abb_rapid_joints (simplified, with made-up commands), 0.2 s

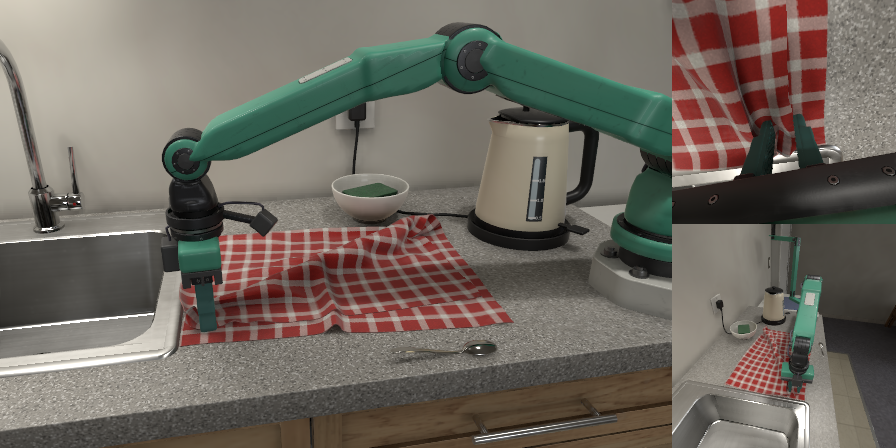R joints -42 65 47 68 -7, 479 432 15, 0 0 -100, -75 66 0, 22. Camera -6 842 400, 52 -76 -38, -83 -56 -1
MoveAbsJ [-42.1,65.0,47.4,67.7,-6.8], v10, fine, tool0;
g_MoveTo 22.1;

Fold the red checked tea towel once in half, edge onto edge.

MoveAbsJ [-42.5,65.2,47.1,67.7,-5.9], v20, fine, tool0;
g_MoveTo 22.2;
